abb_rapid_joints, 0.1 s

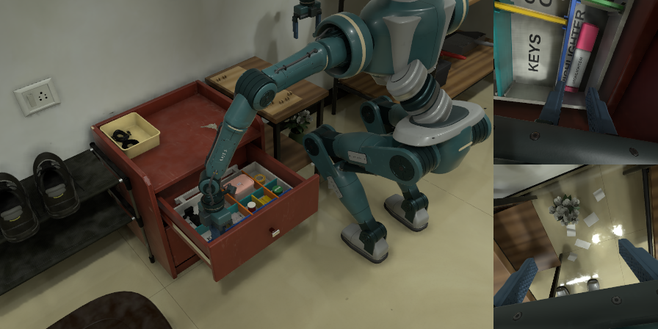R joints 91 16 -98 53 -84 85 -143, 604 -130 598, -1 0 -100, -1 -100 0, 110. L joints 66 99 -144 69 135 -27 -141, 28 697 359, -12 6 -99, -99 -10 11, 29. Torso joints 51. Base. Camera -805 1071 1386, 66 -40 -64, -56 -83 -7
T_ROB_R: MoveAbsJ [91.5,15.5,-97.9,52.7,-84.3,85.3,-142.8], vmax, fine, tool0;
T_ROB_R: g_MoveTo 110.0;
T_ROB_L: MoveAbsJ [66.4,98.5,-144.0,69.3,134.9,-26.9,-141.0], vmax, fine, tool0;
T_ROB_L: g_MoveTo 29.4;
Set_torso [50.8];
Set_base [0.0,0.0,0.0];

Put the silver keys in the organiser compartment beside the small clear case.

T_ROB_L: MoveAbsJ [65.5,99.2,-142.5,70.1,133.3,-27.1,-139.9], vmax, fine, tool0;
T_ROB_L: g_MoveTo 38.4;
Set_base [0.1,0.0,0.0];
